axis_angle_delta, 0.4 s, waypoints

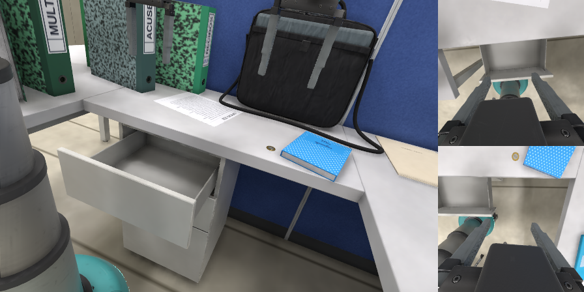R 295 -358 991, 0 1 -100, -8 -100 -1, 80. L 337 -38 958, 0 0 -100, 0 -100 0, 80. Camera -146 -374 1061, 84 22 -49, 34 -93 16

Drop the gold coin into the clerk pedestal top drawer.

right position: 5.2 1.0 -0.3; rotation: -0.12 0.06 0.99 4.4
left position: 0.0 0.0 -0.2
